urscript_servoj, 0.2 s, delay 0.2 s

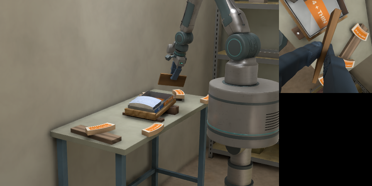R joints 1 28 131 -4 1 119, 511 -11 197, 34 -1 -94, 84 -44 31, 9. Torso joints 304. Camera -1168 1606 704, 75 -61 -25, -63 -77 1
servoj([0.0247, 0.4919, 2.2908, -0.0663, 0.0128, 2.0691])
rq_move(230)
set_torso([0.304])

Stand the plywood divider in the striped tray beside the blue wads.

servoj([-0.1033, 0.6504, 1.9237, 0.2321, 0.5706, 2.2916])
rq_move(255)
